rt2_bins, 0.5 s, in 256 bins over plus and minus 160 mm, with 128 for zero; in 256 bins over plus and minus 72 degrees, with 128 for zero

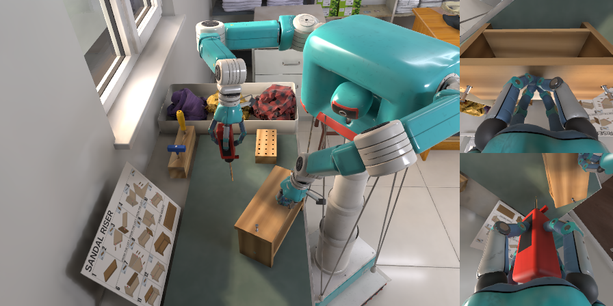R 466 -136 412, 20 9 -98, 63 75 20, 36, tips 0 -23 123, 23 0 122, 0 26 122, -26 0 122. L 362 8 193, 14 -32 -94, 38 89 -25, 0, tips 0 3 122, 6 0 122, 0 -4 123, -6 0 123. Base. Camera 870 534 1090, -38 -63 -68, -82 57 -7

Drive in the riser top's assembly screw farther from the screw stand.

0 143 232 137 124 127 126 213 128 128 128 128 128 128 128 128 128 128 128 128 128 128 128 128 128 128 255 128 128 128 128 128 128 128 128 128 128 128 128 128 128 128
